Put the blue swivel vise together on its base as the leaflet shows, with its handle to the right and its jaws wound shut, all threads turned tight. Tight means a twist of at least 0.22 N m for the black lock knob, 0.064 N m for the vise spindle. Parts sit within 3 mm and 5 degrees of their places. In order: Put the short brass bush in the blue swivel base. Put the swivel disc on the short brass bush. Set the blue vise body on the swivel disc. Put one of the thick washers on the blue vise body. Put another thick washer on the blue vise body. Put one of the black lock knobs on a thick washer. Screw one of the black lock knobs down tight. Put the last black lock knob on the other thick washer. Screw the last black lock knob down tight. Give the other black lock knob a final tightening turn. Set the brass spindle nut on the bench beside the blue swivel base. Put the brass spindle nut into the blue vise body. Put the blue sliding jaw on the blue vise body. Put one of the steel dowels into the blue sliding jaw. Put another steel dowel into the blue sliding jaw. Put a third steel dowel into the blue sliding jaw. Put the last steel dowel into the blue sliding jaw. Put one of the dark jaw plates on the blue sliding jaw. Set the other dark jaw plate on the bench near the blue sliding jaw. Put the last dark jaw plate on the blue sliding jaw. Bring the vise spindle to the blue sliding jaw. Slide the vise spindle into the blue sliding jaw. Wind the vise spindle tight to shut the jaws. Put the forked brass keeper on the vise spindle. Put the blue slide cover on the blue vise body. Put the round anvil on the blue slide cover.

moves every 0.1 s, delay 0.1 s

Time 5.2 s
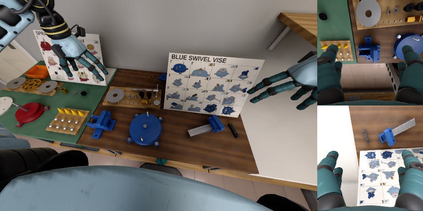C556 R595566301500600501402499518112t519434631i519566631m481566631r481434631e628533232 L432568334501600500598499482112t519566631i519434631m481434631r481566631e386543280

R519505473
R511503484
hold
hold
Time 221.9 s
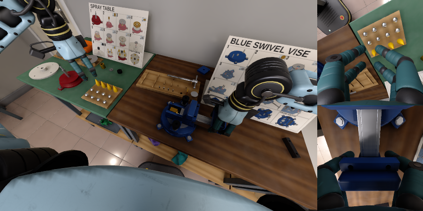C556 R557594292500600500539500592054t518464630i519534630m481524631r481475631e624542254 L433569333500600500434500575016t519517631i519484631m481484631r481516631e386543279

R487495504
R485495505
R482495506
R481495507m500461478r500541478e487495518
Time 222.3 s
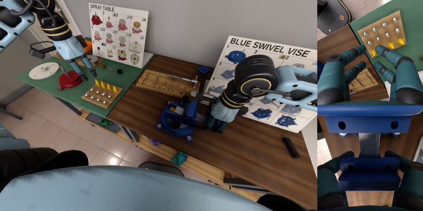C556 R552594294500600500539500592054t518464630i519534630m481524631r481475631e620541260 L433569333500600500434500575016t519517631i519484631m481484631r481516631e386543279

R484496506e488496515
R488498504e492498510
Re496498506
Rm500461479r500540479
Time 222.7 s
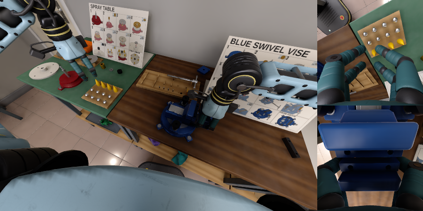C556 R547594297500600500539500592054t518464630i519534630m481524631r481475631e617540266 L433569333500600500434500575016t519517631i519484631m481484631r481516631e386543279

hold
hold
hold
R501495499
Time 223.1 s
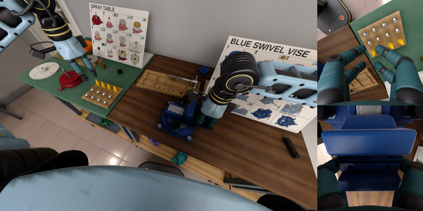C556 R546594297500600500539500592054t518464630i519534630m481524631r481475631e616540266 L433569333500600500434500575016t519517631i519484631m481484631r481516631e386543279

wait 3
R500500498500500500500t500520497i500468491m500466484r500536483
Rt500509499i500486498m500485495r500516495
Rt500499500i500501500m500501500r500499500
Rt500497500i500503500m500503500r500497500
